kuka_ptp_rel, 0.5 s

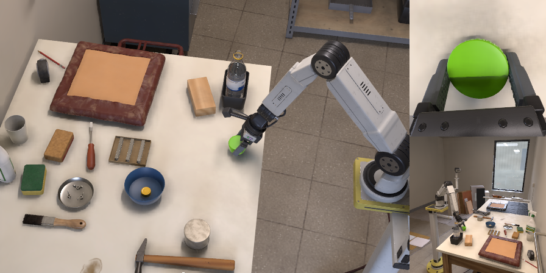R joints 29 46 114 90 17 -115, 536 -173 30, 43 9 -90, -1 -99 -11, 59. Camera 521 1009 1626, 6 -60 -80, -99 -14 2

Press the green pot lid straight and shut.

PTP_REL {A1 -0.49, A2 1.03, A3 -0.52, A4 2.11, A5 -0.15, A6 -1.71}
GRIP(68.0)
